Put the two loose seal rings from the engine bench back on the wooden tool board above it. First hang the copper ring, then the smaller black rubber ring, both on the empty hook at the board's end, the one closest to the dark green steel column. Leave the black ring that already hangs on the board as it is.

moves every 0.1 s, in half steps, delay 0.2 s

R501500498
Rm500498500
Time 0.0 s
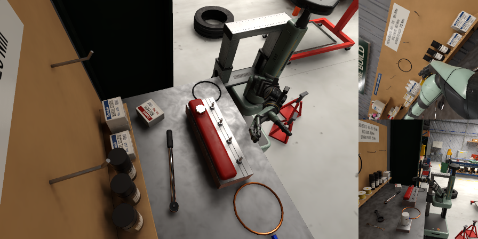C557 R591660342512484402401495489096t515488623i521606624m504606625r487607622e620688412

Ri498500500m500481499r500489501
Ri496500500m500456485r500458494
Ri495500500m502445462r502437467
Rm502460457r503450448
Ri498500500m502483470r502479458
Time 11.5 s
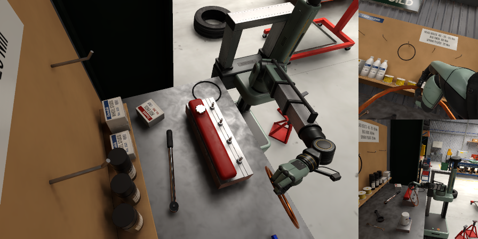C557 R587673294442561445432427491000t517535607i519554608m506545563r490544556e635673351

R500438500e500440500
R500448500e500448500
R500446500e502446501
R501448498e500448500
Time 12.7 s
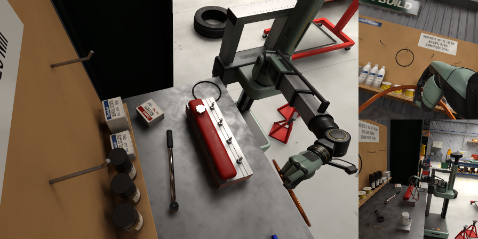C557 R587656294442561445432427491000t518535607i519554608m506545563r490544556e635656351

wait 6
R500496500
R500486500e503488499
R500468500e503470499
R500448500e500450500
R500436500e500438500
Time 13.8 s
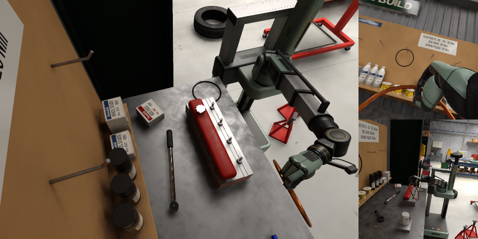C557 R587656294442561445432427491000t518535607i519554608m506545563r490544556e635655351

R500440500e502440501
R501442498e501444498
R501452498e501452498
R501448498e503448499
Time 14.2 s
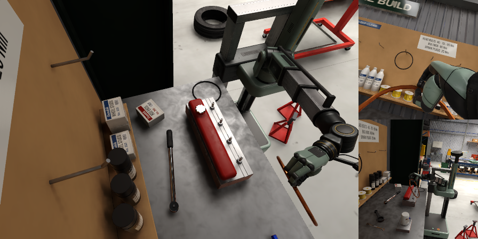C557 R587647294442561445432427491000t518535607i519554608m506545563r490544556e635646351

R500452500e500452500
R500462500e500462500
hold
hold
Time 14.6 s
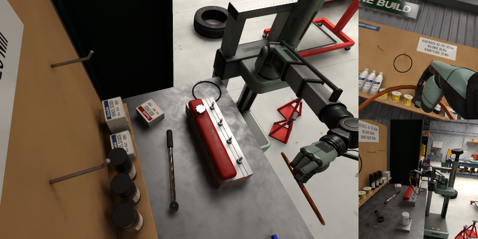C557 R587639294442560445432427491000t518535607i519554608m506545563r490544556e635638350

hold
hold
hold
R485488512498502499500
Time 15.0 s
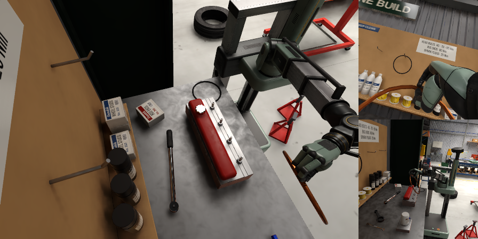C557 R587636294442560445432427491000t518535607i519554608m506545563r490544556e635636351

R468476527
R445462543499502497500
R431452555499498496500
R417444565500490494500
R406438572502484494500
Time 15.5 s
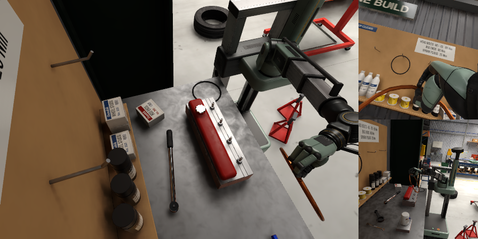C557 R582634297442560445432427492000t518535607i519554608m506545563r490544556e632633353

R400436578501476496500
R395434578503474499500
R393436578499472504500
R393438578496474507500
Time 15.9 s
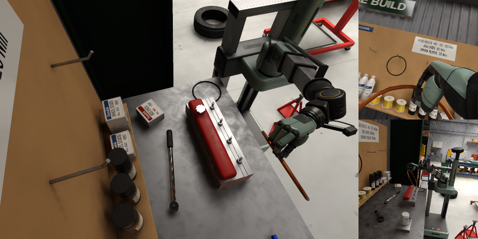C557 R568625308448563442430430486000t518535607i519554608m506545563r490544556e617624366

R391442577492476510500
R391444577489480513500
R390446575488484517500
R390448575485488520500
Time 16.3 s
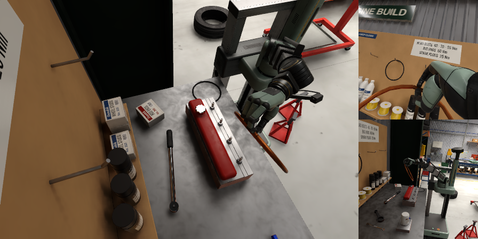C557 R551615321456561433435428477000t518535607i519554608m506545563r490544556e598618383

R390448575482490521500
R390450575480494521500
R389452572478500522500
R388456570476504521500
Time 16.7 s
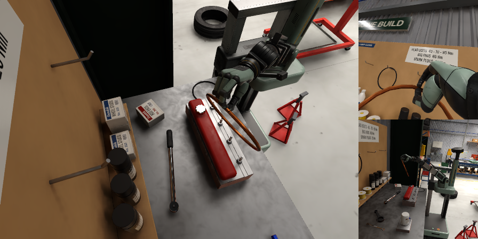C557 R532606333457551425445420477000t518535607i519554608m506545563r490544556e580616396

R386458567474508521500
R386460567473512518500
R385460566473518516500
R385462566472522514500
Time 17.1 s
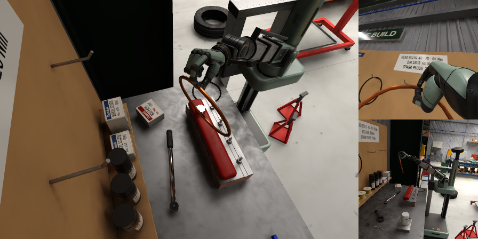C557 R513598344451535420455411488000t518535607i519554608m506545563r490544556e563618405

R383464564472524514500
R383464564473522512500
R384464562475522513500
R382468561477522511500
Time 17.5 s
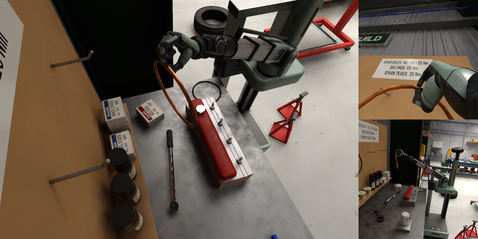C557 R494591355441518422462408507000t518536606i519554608m506545563r490544556e549620409

R390470558482520511500
R398472552485518508500
R413476544490516505500
R431480534495512503500
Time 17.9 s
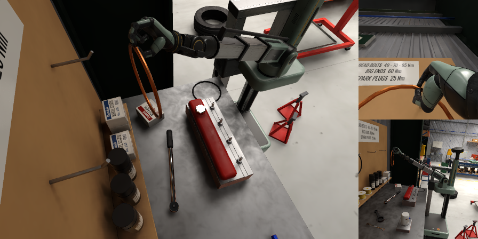C557 R474584366431504428470407524000t518536606i519554609m506545563r490544556e534620410

R457486521
hold
hold
hold
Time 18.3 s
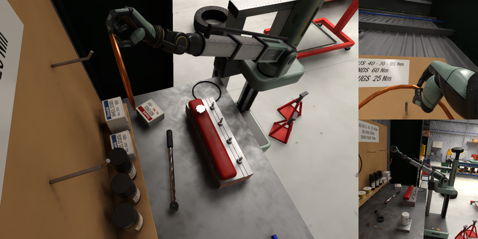C557 R461581372426499433474408529000t518536606i519554609m506545563r490544556e523618412

R503498499
hold
R491498495499502497500
R472498490499504496500
R448498485497506495500
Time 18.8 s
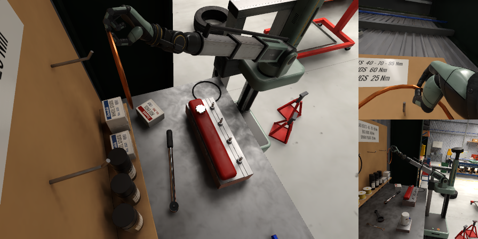C557 R460581373426499433474408529000t518536606i519554609m506545563r490544556e522618412

R431498479498506493500
R420498475497506495500
R413502470499506496500
R415510471
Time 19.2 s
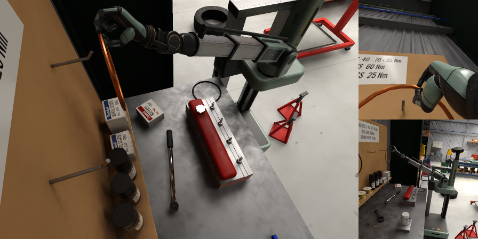C557 R453581371424501435473409531000t518536606i519554609m506545563r490544556e517617409

R420520473
R434526477
R449530483
R467532487
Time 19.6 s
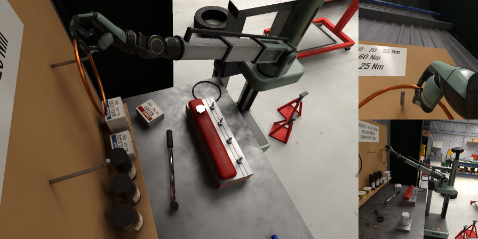C557 R439583367422502437472410532000t518536606i519554609m506545563r490544556e504617404

R482530490
R496522494
hold
hold
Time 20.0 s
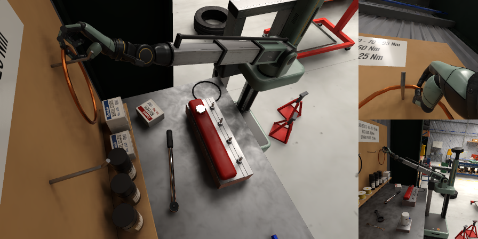C557 R431588364422502437472409532000t518536606i519554609m506545563r490544556e497622401

hold
R503498499
hold
Rt503516490i503485489
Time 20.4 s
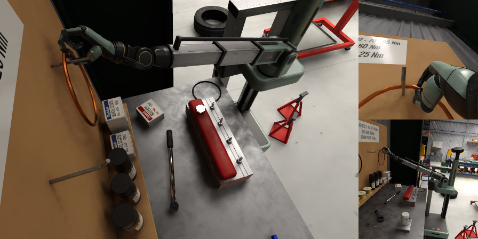C557 R431590364422502437472410532000t518536606i519554609m506545563r490544556e497623401

R503500499t501506497i501494497
R503502499t500499500i499500500
Ri500501500
Rt500499500i500501500
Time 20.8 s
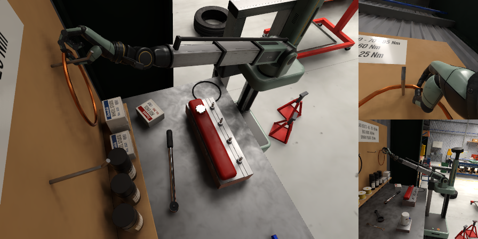C557 R431590364422502437472410532000t518535607i519554609m506545563r490544556e497623401

Rt500499500i500501500
Rt500496500i500503499
Rt500494500i499508499m500499503r500499503
Rt499492500i499511499m500498507r500497506
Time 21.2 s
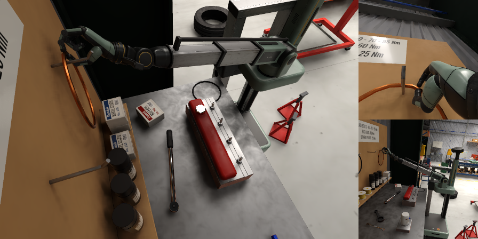C557 R431590364422502437472410532002t518534607i519555609m506545563r490544556e497624401

Rt499493501i499510500m500498507r500497507
Rt499497500m500499507r500498506
Rm500500505r500500504
R505496497t500501499
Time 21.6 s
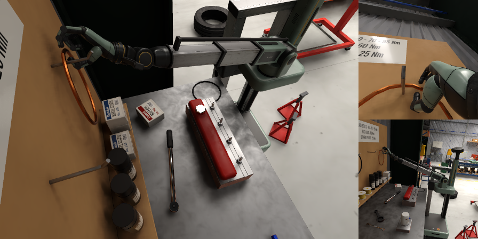C557 R431590364422502437472410532016t517525607i518567608m506543570r490540562e497624401

R508496496r500500502
Rt500501500
hold
hold
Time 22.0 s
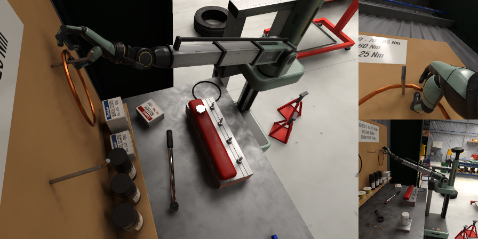C557 R431590364422502437472410532016t517525606i517568608m506543574r490540566e497624401

hold
R524494510
R545494522
R574496538
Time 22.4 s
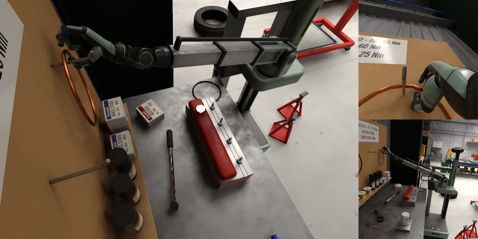C557 R431590364422502437472410532015t517526607i517568608m506543574r490540566e497624401

R593502549502500501500
R607512558506500500500
R615524565511500498500
R616542569516500495500
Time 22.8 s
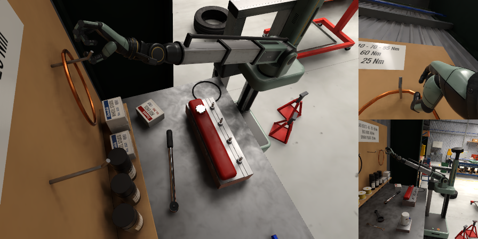C557 R442590370422502437472409532015t517526607i517568608m506543574r490540566e506624406

R612558570520500492500
R601574568522498491500
R589586566525496487500
R578596562528496486500
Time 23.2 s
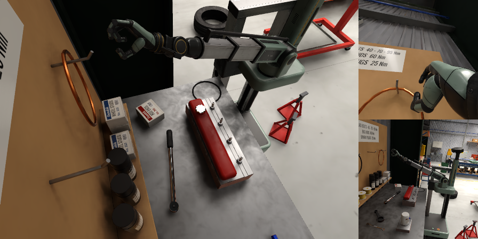C557 R461598382422510438469408523015t517526607i517568608m506543574r490540566e525628419

R570602560529496482500
R565608558532494481500
R564610560532494479500
R565610558532492479500
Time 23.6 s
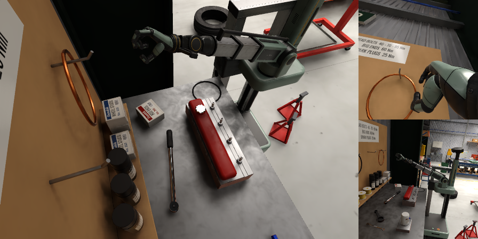C557 R474614392425526439462408509015t517526607i517568608m506543574r490540566e540636432

R565610558535490478500
R565610558535488478500
R563612557536488476500
R565612558536486476500
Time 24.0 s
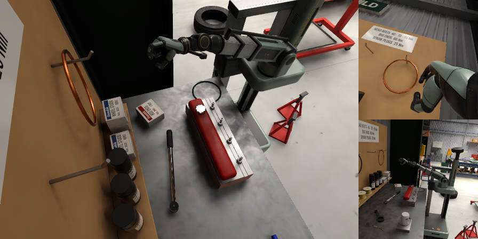C557 R484633402432545442451413490015t517526607i517568608m506543574r490540566e551644445

R563610557534486476500
R563610557534484474500
R563610557532484473500
R563612557532482473500
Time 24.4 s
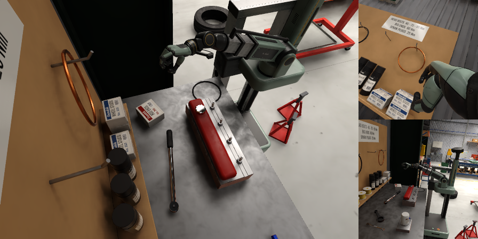C557 R495653413443564448442424470015t517526607i517568608m506543574r490540566e559650456

R563612557531482472500
R561612557529480470500
R561610557527480469500
R561612557524480466500
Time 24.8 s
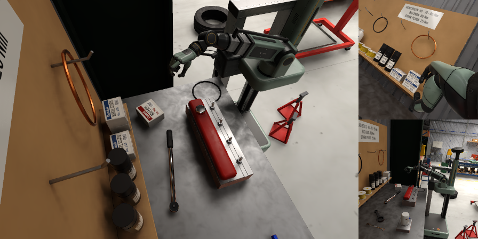C557 R506672423459580456436440452015t517526607i517568608m506543574r490540566e564656466

R561612557522482465500
R561612557520482465500
R561612557518482466500
R560614559516484465500
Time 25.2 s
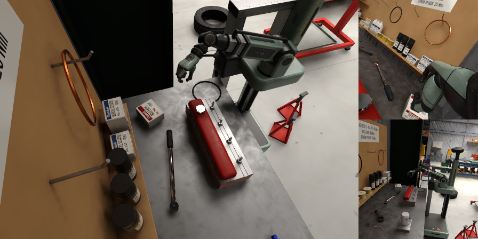C557 R516692433479591464433460438015t517526607i517568608m506543574r490540566e567663474

R560614559513484462500
R560614559511488461500
R558614558507490460500
R557610555506494464500
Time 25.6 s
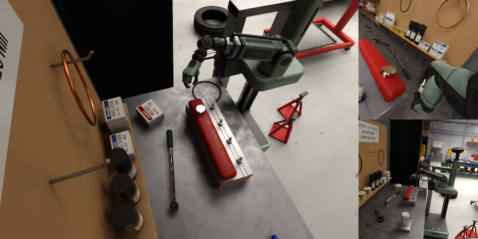C557 R527711443501595470433478429015t517526607i517568608m506543574r490540566e567672481

R554602552503496465500
R548588544501498471500
R540574537500500475500
R526548524
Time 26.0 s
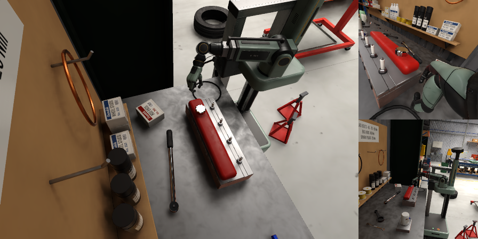C557 R537729452521594473433494426015t517526607i517568608m506543574r490540566e567684488

R513524513
hold
R503500499503500499500
hold
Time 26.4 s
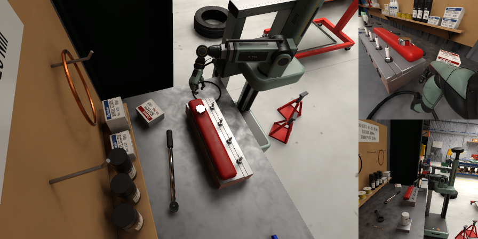C557 R541737457529591472432499426015t517526607i517568608m506543574r490540566e568691492

hold
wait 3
R498500499
R496500499
hold
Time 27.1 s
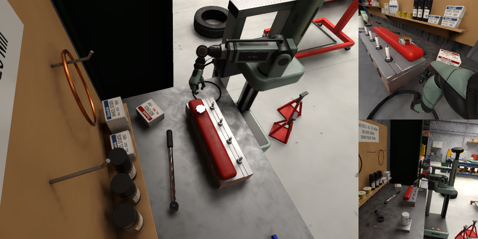C557 R542737457530591473432500426015t517526607i517568608m506543574r490540566e568691492

hold
hold
R499514489
R498528482
R498544476
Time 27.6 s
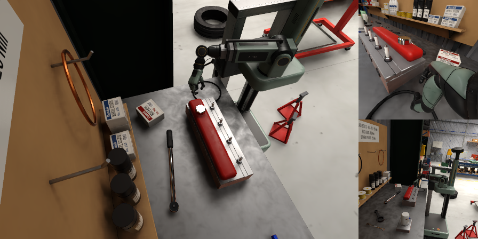C557 R541738457530591473432500426015t517526607i517568608m506543574r490540566e567691492

R497548478
R498550482
R499548485
R499544489
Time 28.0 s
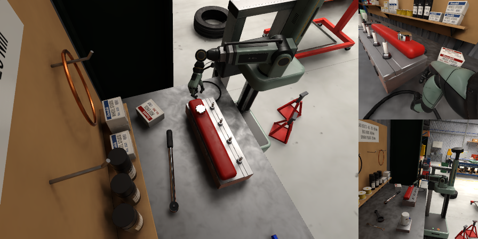C557 R541744454530591473432500426015t517526607i517568608m506543574r490540566e566696490

R500538494
R499530497
R501524498
hold
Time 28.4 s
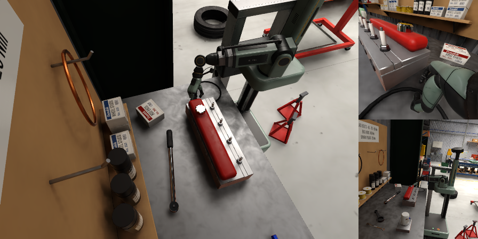C557 R540751452530591473432500426015t517526607i517568608m506543574r490540566e566702488

hold
R501502498500500500500
hold
Ri499500500
hold
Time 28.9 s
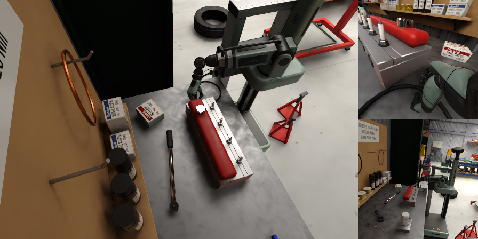C557 R540754452530591473432500426015t517526606i518568608m506543574r490540566e566704488

Rt500503500i500497500
R503502497t500505500i501495500
hold
Ri501495500
Ri500496501
Rt500501501i500496501
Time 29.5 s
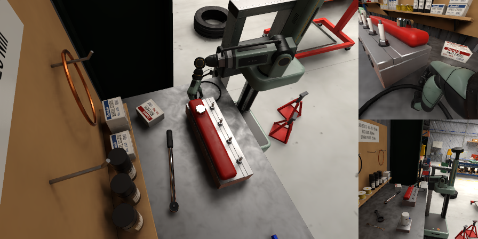C557 R540754452530591473432500426009t518530606i518564607m506543574r490540566e566704488

Rt500502501i500496501
Rt499504500i500495500
Rt499504500i500495500
Rt499504500i500495500
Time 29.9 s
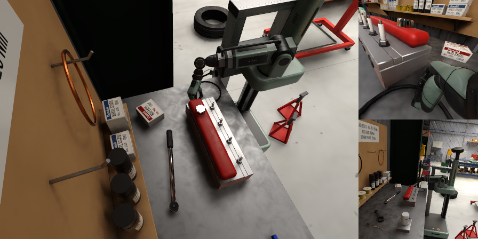C557 R540754452530591473432500426005t518531606i518559608m507543574r490540566e566704488

Rt500503500i500501500
Rt500506497i501494496m500500499r500500499
Rt501513492i503487491m500500497r500500497
Rt502518488i504481487
Rm500500497r500500497
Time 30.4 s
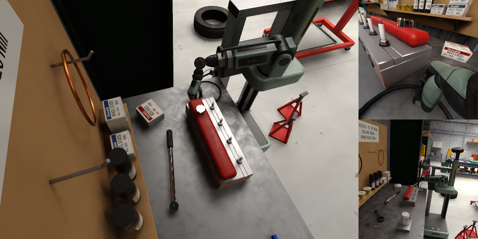C557 R540754452530591473432500426000t518536606i519556607m507543573r490540566e566704488

Rt502519488i504481487m500500497r500500497
R503498499m500500497r500500497
R503486499497500501500m500500497r500500497
R503468499495500503500
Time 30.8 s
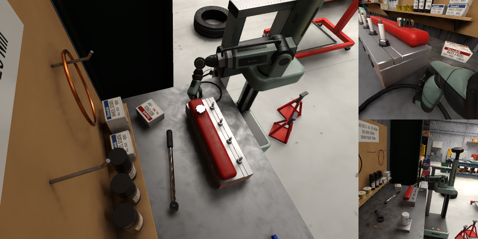C557 R540754452530591473432500426000t518536606i519555607m507544569r490540562e566704488

R503444499490500505500t502518489i504482488m500500497r500501497
R502422501487500508500t502519487i504482487m500500497
R504402501485500514500t502517489i504484489m500500497r500501498
R502384501487500519500t502519487i504482487m500501498r500501498
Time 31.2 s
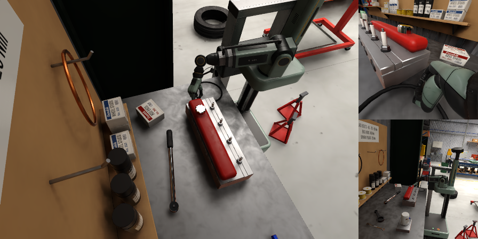C557 R540749452528591469432496426000t518536607i519554608m507544566r490541558e567702489

R494370500491502527500t502520486
R480362497493504532500m500501499r500501499
R466360495496506537500
R458360492496508537500
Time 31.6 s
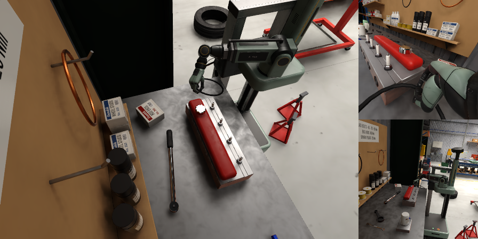C557 R539730452518591463433484427000t518536606i519554608m507544563r490542556e571691491

R456362487495510539500
R457362483493512538500
R462362476491512539500
R465362471489514539500
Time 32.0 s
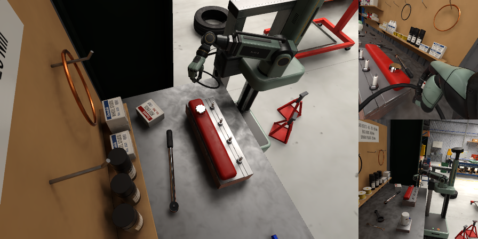C557 R532707451496592461435468431000t518536606i519554608m507545563r490543556e573676491

R469362466487514538500
R472364459483516537500
R474366451479516537500
R478370442475516536500
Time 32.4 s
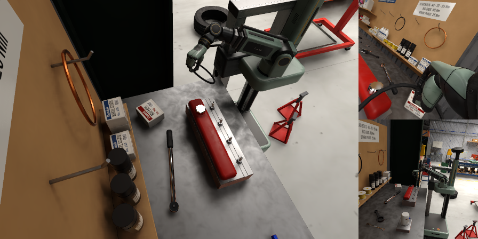C557 R525685447474587457439451438000t518536606i519554608m507545563r490543556e576664488

R480374434469518534500
R482380428466518533500
R471388425463518528500
R454394423464516526500
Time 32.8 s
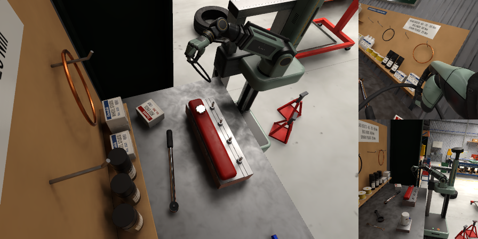C557 R521663437454573450445432451000t518536606i519554608m507545563r490543556e579656482

R438398422464514519500
R428402421464514518500
R424404419465512516500
R424406419466512514500
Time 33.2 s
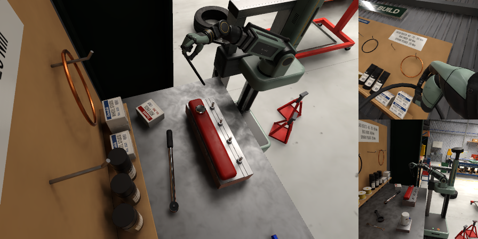C557 R513645425441556442451418471000t518536606i519554608m507545563r490543556e577652472

R424406419464512513500
R426406420464512513500
R426406420466512512500
R425406422466512512500
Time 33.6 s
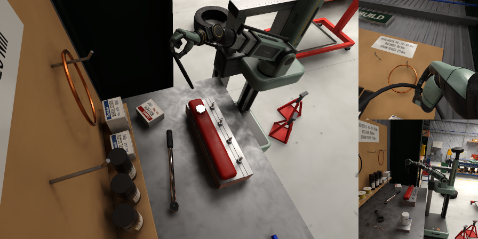C557 R500629412433539437456410491000t518536606i519555608m507545563r490543556e566646459

R423406421469512511500
R426406420469512511500
R426406420471510509500
R426404418471510509500
